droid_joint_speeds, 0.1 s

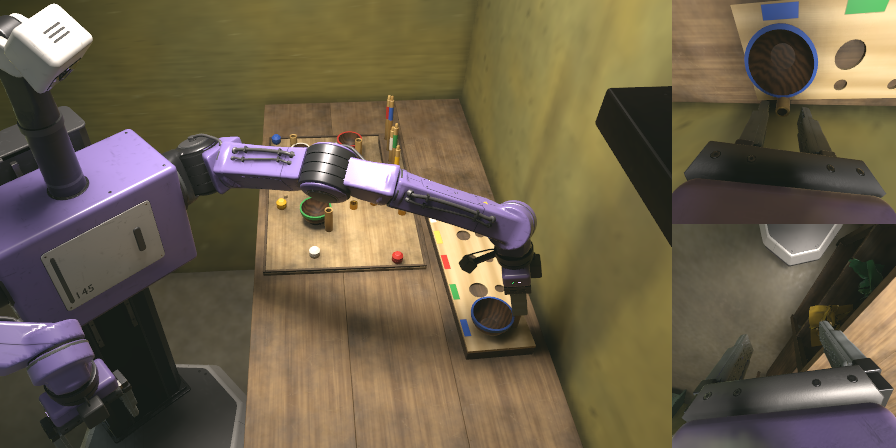R joints 158 40 38 133 -30 -76 81, 355 -161 182, 0 0 -100, 0 100 0, 94. L joints 112 17 -38 45 50 -67 16, 632 581 111, 21 16 -96, -62 78 0, 42. Torso joints 695. Base. Camera 930 -194 1058, -52 49 -70, 68 73 0

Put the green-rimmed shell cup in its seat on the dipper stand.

[0.00, -0.01, 0.01, -0.01, 0.02, -0.01, 0.00, 0.00, 0.95, -0.28, -0.12, 1.63, 0.00, 0.63, -1.56, 0.56, -0.004, 0.000, 0.000, 0.00]
